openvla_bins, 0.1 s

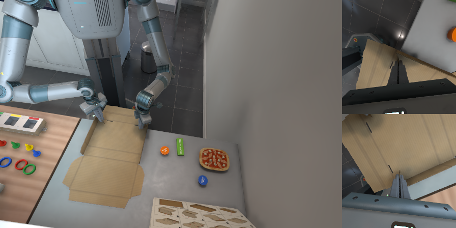R -414 29 1057, -4 60 80, -66 58 -47, 2. L -180 74 1067, -21 57 80, 42 79 -45, 2. Base. Camera 1757, 12 -59 -80

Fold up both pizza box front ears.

129 126 130 127 112 106 0 128 125 130 123 142 149 1 128 128 128
